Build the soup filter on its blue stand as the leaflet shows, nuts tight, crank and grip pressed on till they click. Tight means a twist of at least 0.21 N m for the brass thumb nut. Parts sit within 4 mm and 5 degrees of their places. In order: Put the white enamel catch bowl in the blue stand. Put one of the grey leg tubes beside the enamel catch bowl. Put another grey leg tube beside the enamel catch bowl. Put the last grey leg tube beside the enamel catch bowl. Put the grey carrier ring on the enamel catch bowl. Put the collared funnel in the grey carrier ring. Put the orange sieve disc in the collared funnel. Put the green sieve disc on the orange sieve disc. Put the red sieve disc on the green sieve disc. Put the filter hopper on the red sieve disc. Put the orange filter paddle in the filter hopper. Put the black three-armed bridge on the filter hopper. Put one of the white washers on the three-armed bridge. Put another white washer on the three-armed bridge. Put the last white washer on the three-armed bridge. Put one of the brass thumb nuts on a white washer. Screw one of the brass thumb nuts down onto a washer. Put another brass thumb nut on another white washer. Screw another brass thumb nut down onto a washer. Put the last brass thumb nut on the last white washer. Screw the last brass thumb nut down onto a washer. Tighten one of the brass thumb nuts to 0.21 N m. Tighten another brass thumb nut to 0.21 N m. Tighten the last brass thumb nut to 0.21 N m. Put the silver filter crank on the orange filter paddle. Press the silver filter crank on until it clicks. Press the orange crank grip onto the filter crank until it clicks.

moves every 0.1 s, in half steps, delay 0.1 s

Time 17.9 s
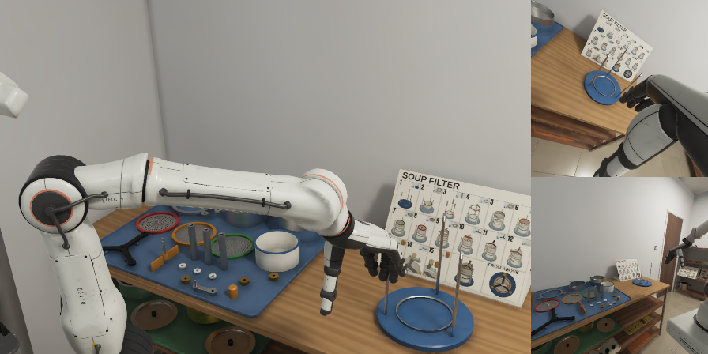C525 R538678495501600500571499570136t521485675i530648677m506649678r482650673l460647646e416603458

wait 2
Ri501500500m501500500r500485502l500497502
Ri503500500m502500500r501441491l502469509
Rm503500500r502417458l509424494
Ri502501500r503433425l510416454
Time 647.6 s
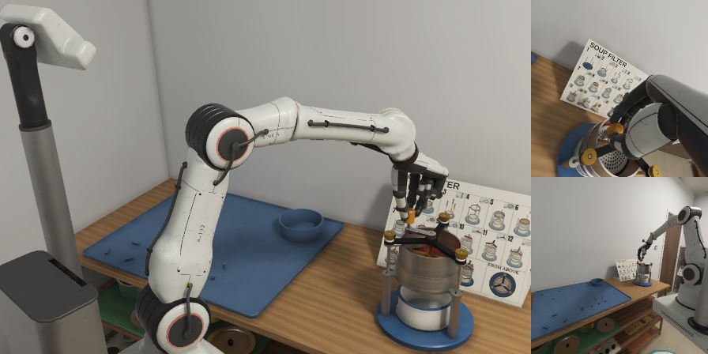C525 R584680575499600502570499571015t522548676i533584678m509585678r485561579l469560572e477595495

R496508498
R496508498
R499508497
R499508497
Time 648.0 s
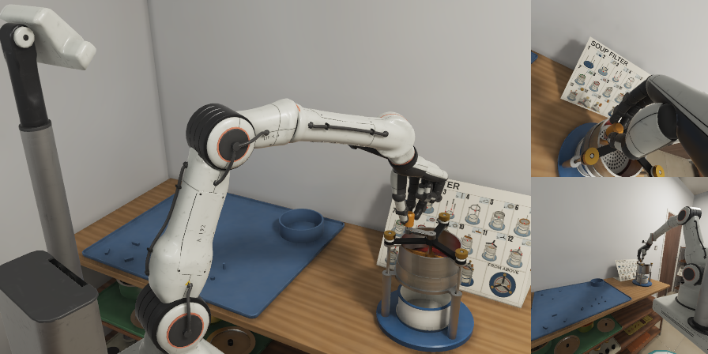C525 R583683575500600502570499571015t522548676i533584678m509585678r485561579l469560572e477596495

R499510497
R498508499
R498504499
hold
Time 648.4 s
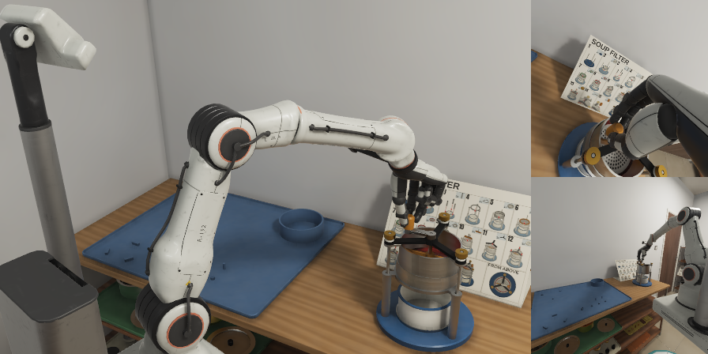C525 R584684575500600502570499571015t522548676i533584678m509585678r485561579l469560572e477596495

hold
R499502497
R499506497
R499512497
R497516497
R497518497
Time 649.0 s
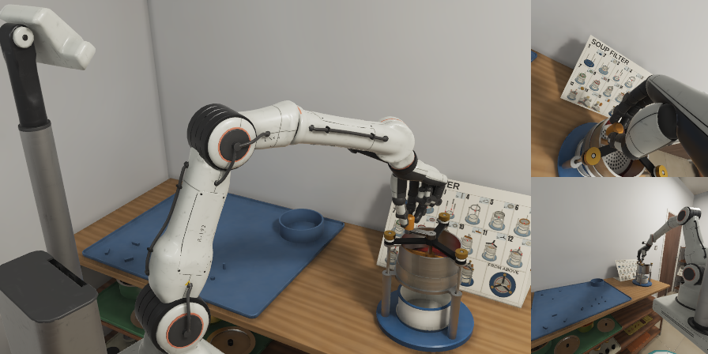C525 R584685575500600502570498571015t522548676i533584678m509585678r485561579l469560572e477596495

R499520497
R499520497
R499520497
R499522497
Rt504535486
hold
R499524497
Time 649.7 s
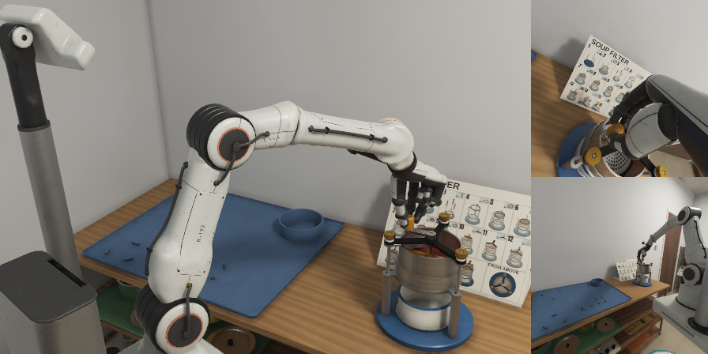C525 R584685575501600502570498571015t522548676i533584678m509585677r485561579l469560572e478596495

hold
hold
R500500500500500500500
hold
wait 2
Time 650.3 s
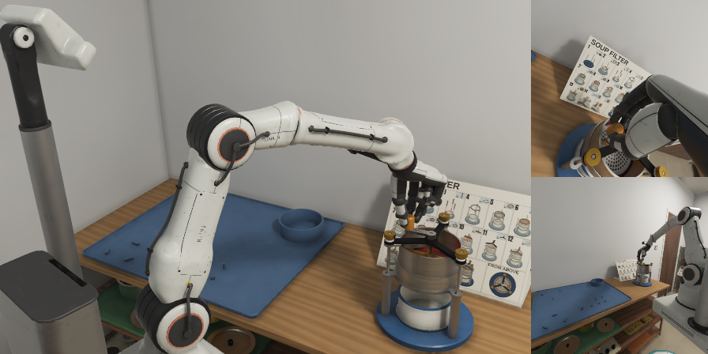C525 R584685575501600502570498571015t522548676i533584678m509585677r485561579l469560572e477596495

hold
R498498499
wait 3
Rt502525491i498489496m499488495
Rt500507498i500497499m500496499r501500500l499500500
Rt500499500i500501500m500501500
Rt500499500i500501500m500501500
Ri499501500m500501500
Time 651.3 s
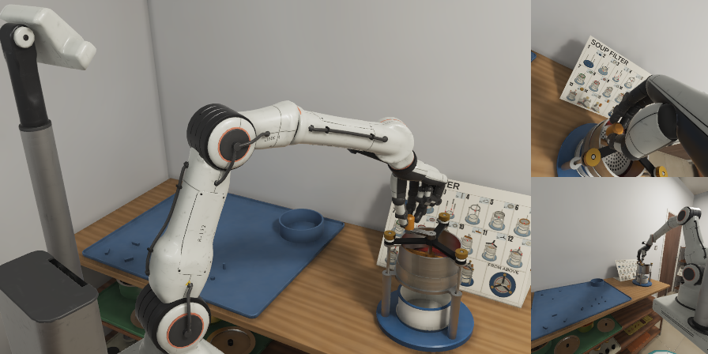C525 R584685576501600502570498571020t522545677i533586678m509587678r486561579l467560572e477596495

Rr499500500l501500500
R499500497
R500508500
R505514504499500502500m500500499
R511510511
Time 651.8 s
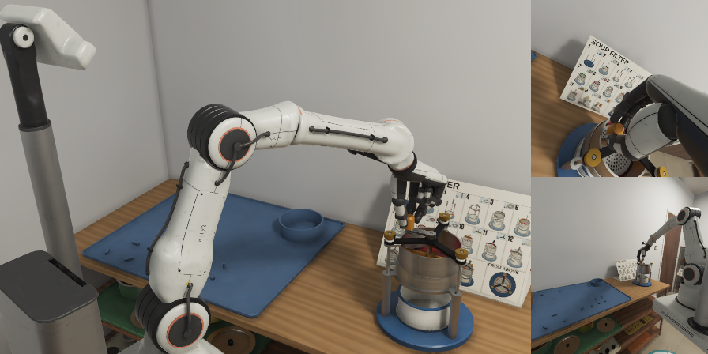C525 R584686576500600502570499571020t522545677i533586678m509587678r486561579l468560572e479596496

R517498516
R523496518t500501499
R527498518
R531498513
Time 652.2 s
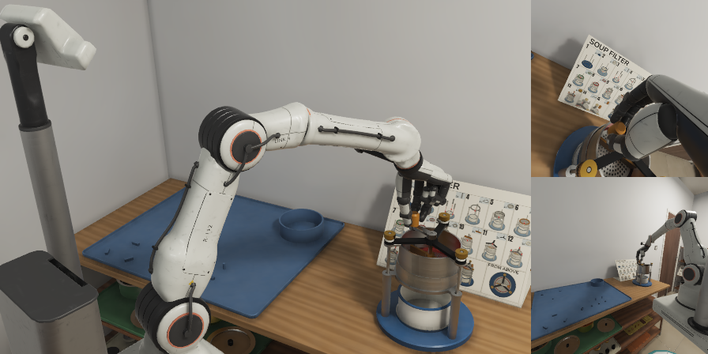C525 R588687580499600502570499571020t523545676i533586678m509588677r486561579l468560572e482598498

R533496510t499501500i501500500m500501501r500497515l502496513
R535498504t499505499i500497499m500499500r500497513l502496511
R535500500t500511497i500495498m499496498r500499505l501499504
R535498495t500512497i499494498m499494497r500500496l501501496
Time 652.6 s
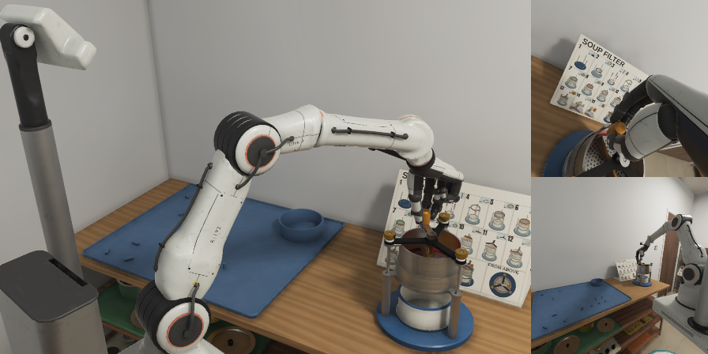C525 R597687582499600502570500571018t523547676i533585678m509587677r486558591l469556582e490603502

R533498490t500510498r500500496
R532498485t498509498m500497499r500501496l501501497
R532496481r500501496l501501497
R529498478t494506498i499496499m501499500r500501496l500501497
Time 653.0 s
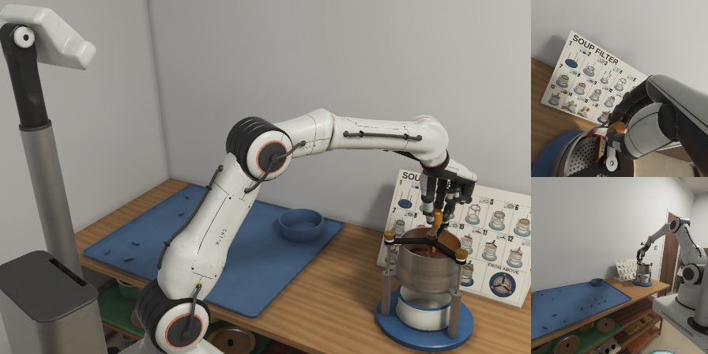C525 R604686579499600502570499571015t527549676i533584677m508586677r486558585l470557577e494606503

R525498472t493504499i500498500m501499500r500501496l500501497
R520498467t492502499i501500500l500501497
R517498466t494500499i500501500m500499499r499502498
R512498466t500501500m500499500r499501500l500500501
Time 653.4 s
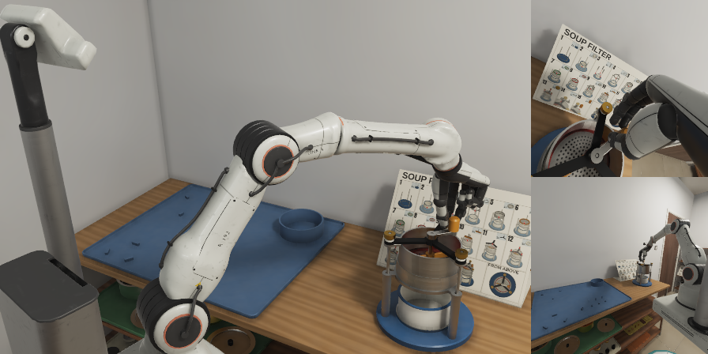C525 R609686573499600502570499571015t521548676i533583677m509586677r486559581l469559573e497607501

R509498463t501497501i500504501m500502501r500498508l501498508
R503498462
R500500463t497498501m500501501l500499504
R497500466t495500500r500500503l500500502
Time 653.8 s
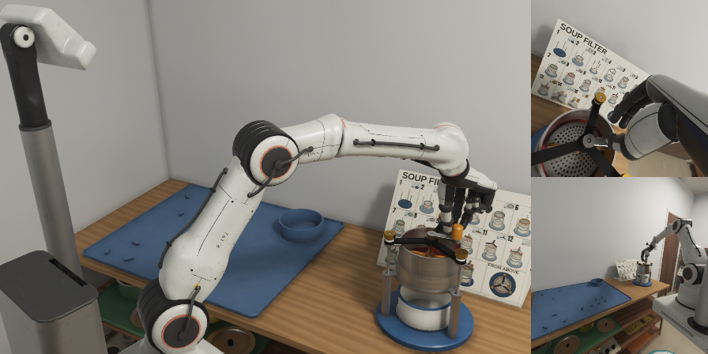C525 R610686566500600502570499571021t526545677i533586678m509587677r486558588l470557580e496606498

R495500470t493501500r500500503l500500502
R495500472t491500499r500500503
R496498474t489499499r500500503l500500502
R499498478t487498500
